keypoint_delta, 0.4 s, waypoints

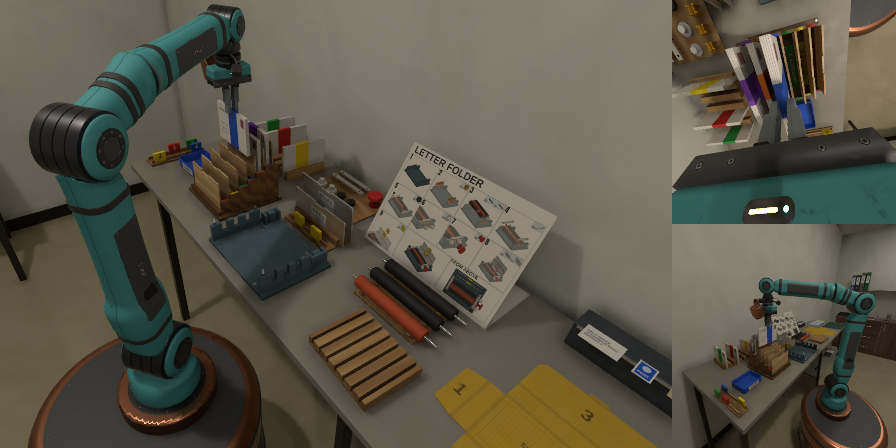R -263 514 1219, 0 100 0, -78 0 -63, 10. Camera 802, 4 59 80, 100 -6 0

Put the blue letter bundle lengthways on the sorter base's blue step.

R501526501492500494508500506
